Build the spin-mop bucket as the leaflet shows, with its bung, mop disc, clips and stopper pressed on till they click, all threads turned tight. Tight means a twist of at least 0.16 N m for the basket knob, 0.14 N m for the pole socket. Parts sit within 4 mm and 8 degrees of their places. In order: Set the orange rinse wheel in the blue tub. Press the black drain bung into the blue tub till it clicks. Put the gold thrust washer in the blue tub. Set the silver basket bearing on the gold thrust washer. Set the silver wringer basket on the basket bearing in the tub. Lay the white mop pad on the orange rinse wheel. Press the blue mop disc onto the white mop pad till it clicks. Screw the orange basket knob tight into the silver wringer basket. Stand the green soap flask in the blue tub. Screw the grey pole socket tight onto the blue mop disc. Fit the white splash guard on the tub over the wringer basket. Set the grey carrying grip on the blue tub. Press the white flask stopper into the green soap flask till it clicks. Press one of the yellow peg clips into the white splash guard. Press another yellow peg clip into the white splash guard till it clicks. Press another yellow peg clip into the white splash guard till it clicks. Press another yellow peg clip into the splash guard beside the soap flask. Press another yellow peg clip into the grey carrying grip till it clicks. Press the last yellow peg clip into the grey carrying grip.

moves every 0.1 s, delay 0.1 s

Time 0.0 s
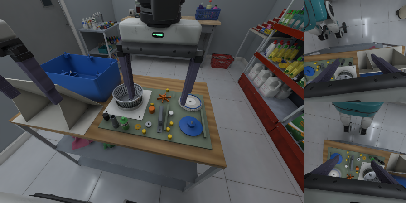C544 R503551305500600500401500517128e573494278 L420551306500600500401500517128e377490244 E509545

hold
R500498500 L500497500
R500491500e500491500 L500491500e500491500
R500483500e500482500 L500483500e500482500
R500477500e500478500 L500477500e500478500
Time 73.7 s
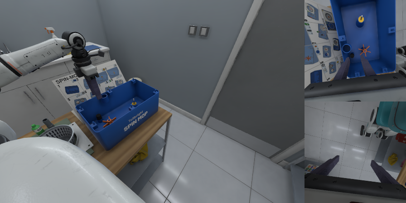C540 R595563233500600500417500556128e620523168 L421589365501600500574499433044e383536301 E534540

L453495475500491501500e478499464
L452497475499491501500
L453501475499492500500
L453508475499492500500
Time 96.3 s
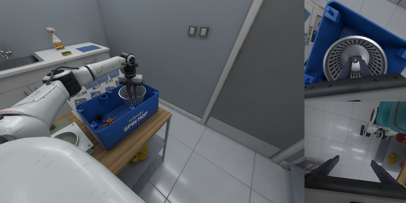C540 R595563233500600500417500556128e620523168 L470615391500600500599500487027e424549331 E534540

hold
hold
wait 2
L500500500501500500500
L500501500
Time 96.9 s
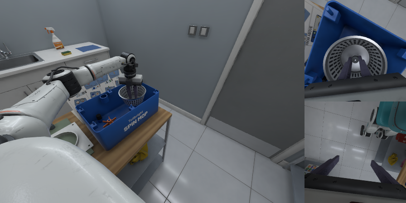C540 R595563233500600500417500556128e620523168 L470615391500600500599500487027e424549331 E534540

L500501498
hold
L500501499
L500502500
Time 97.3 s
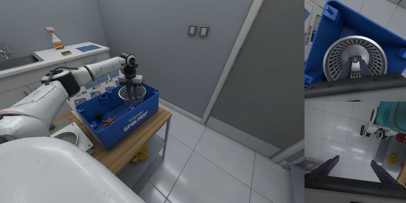C540 R595563233500600500417500556128e620523168 L470616391500600501599500487026e423549331 E534540

L500502500
L500502501500500500504
L500503500
L500504500
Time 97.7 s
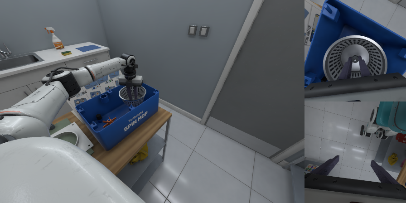C540 R595563233500600500417500556128e620523168 L470617391500600501599500487025e424549331 E534540

L500504500
L500503500
hold
hold
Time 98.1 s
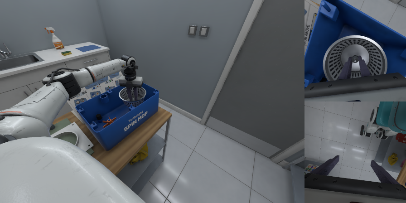C540 R595563233500600500417500556128e620523168 L470618391500600501599500487026e424550331 E534540

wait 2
L500501500500500500540
L500501500500500500540
L500501500500500500540
L500501500500500500538
hold
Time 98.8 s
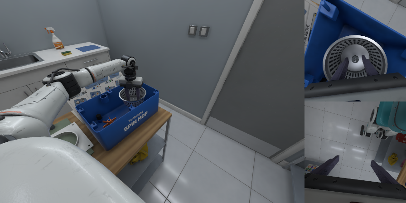C540 R595563233500600500417500556128e620523168 L470619391500600501599500487070e424550331 E534540

hold
L500497500
L500492500
L500484500
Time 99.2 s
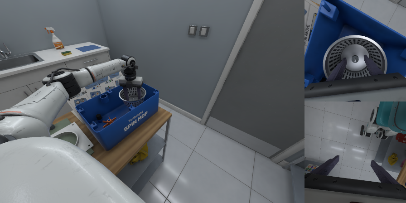C540 R595563233500600500417500556128e620523168 L470616391500600501599500487070e424549331 E534540

L500474500
L500464500
L500456500
L500456500
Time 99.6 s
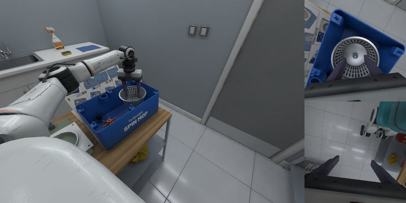C540 R595563233500600500417500556128e620523168 L470602391500600501599500487070e423544332 E534540

L501461500
L501471500
L500481500
L499490500
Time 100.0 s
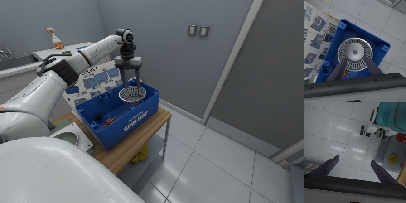C540 R595563233500600500417500556128e620523168 L470588391500600501599500487070e425539332 E534540

hold
hold
hold
B499500504
B496500515
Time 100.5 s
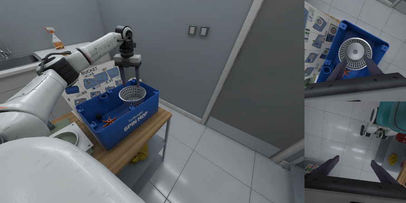C540 R594563233500600500417500556128e620523168 L470587391500600501599500487070e425539332 E534540

L500500500 B492500530
L498500500 B488500545
R499499501 B484499557
L498500500 B482499565
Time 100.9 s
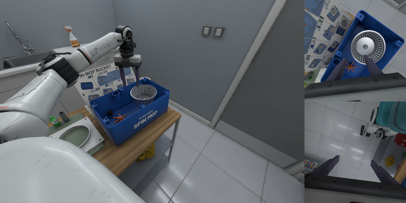C540 R595563233500600500417500556128e620523168 L469588391500600501599500487070e425539332 E534540

B481499568
B482499567
B483499562
B486499553
